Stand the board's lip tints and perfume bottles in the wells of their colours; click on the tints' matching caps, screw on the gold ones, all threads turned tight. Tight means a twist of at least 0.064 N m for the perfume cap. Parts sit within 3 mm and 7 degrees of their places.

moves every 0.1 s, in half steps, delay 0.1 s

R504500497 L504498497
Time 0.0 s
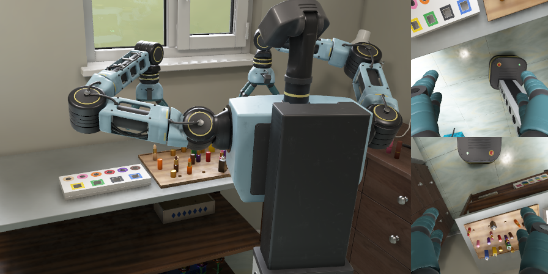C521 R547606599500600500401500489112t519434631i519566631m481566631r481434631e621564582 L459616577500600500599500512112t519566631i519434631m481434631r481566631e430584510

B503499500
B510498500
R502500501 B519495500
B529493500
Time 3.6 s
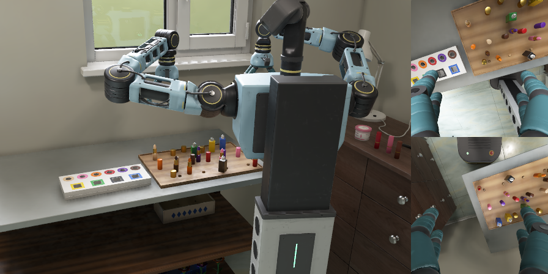C521 R555606663500600500401500489112t519434631i519566631m481566631r481434631e629564646 L467616641500600500599500511112t519566631i519434631m481434631r481566631e438584575

hold
hold
hold
hold
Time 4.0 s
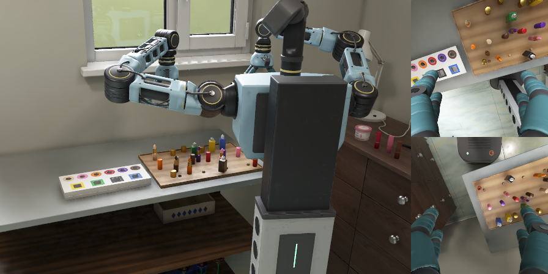C521 R555606663500600500401500489112t519434631i519566631m481566631r481434631e629564646 L467616641500600500599500511112t519566631i519434631m481434631r481566631e438584575

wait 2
R532500503500508500500 L491522518t500488500i500512500m500512500r500488500
R563500508500518500500 L480548538
R596500512500528500500 L475576551500502500500t500489500i500511500m500511500r500489500
R616498516500534500500e598508478 L475596551t500489499i500510499m500510499r500490499
R630498519500538500500e607510470 L476610549501502502500t500489500i500511500m500511500r500489500e500514524
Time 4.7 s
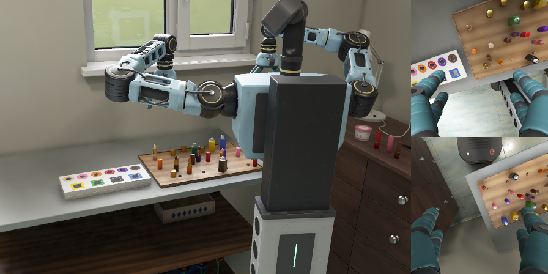C521 R562607664500600500400500497112t519434631i519566631m481566631r481434631e636565645 L465622646501600499599500511093t519554631i519445631m481445631r481555631e438584577

R639498519500540500500e608514463 L476616544t500489500i500511500m500511500r500489500
R644500519499542498500e608520456 L476616542503502501500t500488500i500512500m500512500r500488500
R646500520499542498500e601524451 L476610542t500488500i500511500m500511500r500489500e504514536
R642500520499542498500e593526448 L476594542503502501500t500488500i500511500m500511500r500489500
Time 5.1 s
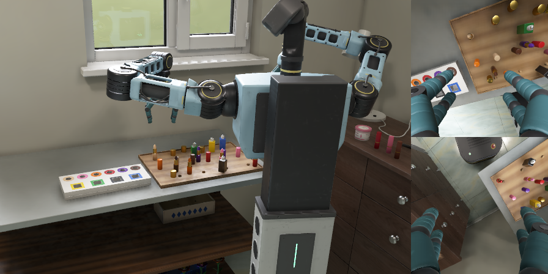C521 R583606667499600500402499518112t519434631i519566631m481566631r481434631e654567640 L461640654500600499599500510067t519541631i519457631m481457631r481543631e438585581

R635500519499540498500e581524447 L477574541t500488500i500512500m500512500r500488500
R623500518499538498500 L482548533503502501500t500489500i500512500m500512500r500488500
R608500514499532498500 L488526526t500495500i500511500m500511500r500489500
R574500507499522498500 L493512514t500496500i500506500m500506500r500494500
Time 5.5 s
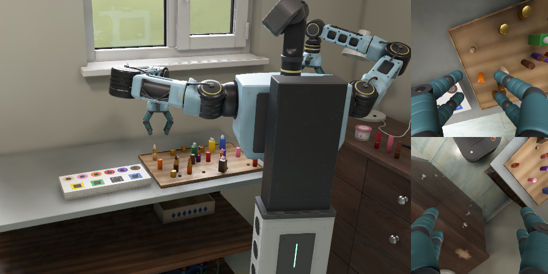C521 R605606671499600500408499539112t519434631i519566631m481566631r481434631e668571631 L457653661500600499600500509039t519526631i519470631m481470631r481530631e439586587

R541498503 Lt500496499i500505499m500505499r500495499
Lt500489496i500514495m500514495r500486495
Lt500499500i500502500m500502500r500498500
Lt500503501
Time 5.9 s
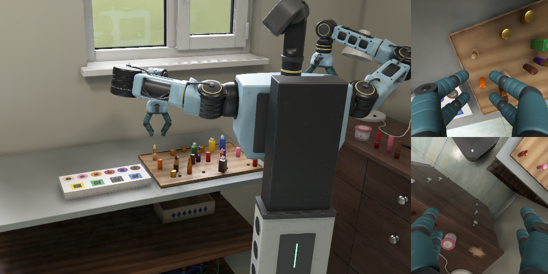C521 R614606672500600500412500548112t519434631i519566631m481566631r481434631e672573628 L456655663500600500600500509023t519519630i519480630m481480630r481521630e440586589

hold
L501498497i500497501m500497501r500503501
hold
hold
R503498496 L500496496
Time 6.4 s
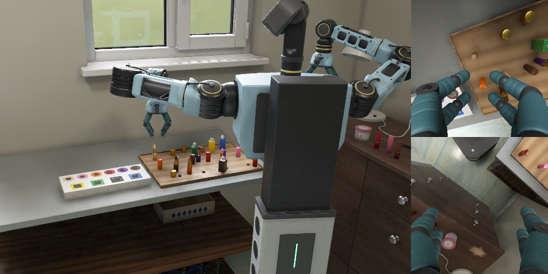C521 R614606672500600500412500548112t519434631i519566631m481566631r481434631e672573628 L456655663500600500600500509027t519522631i519479631m481479631r481521631e440586589

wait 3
R501500497
hold
hold
L496522502
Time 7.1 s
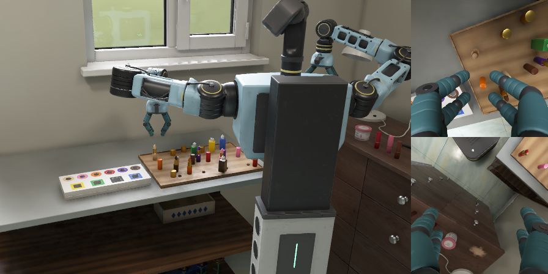C521 R614606672500600500412500548112t519434631i519566631m481566631r481434631e673573627 L456655663500600500600500509027t519522631i519479631m481479631r481522631e440587589

L490544507
L485562511
L484566512e506520526
L488548508e504518518
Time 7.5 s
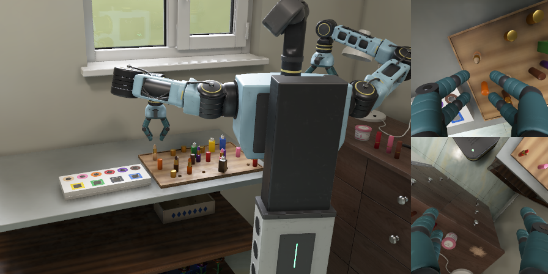C521 R614606672500600500412500548112t519434631i519566631m481566631r481434631e673573627 L454661664500600500600500509027t519522631i519478631m481479631r481522631e440587590

L493526503e502514508
hold
hold
hold
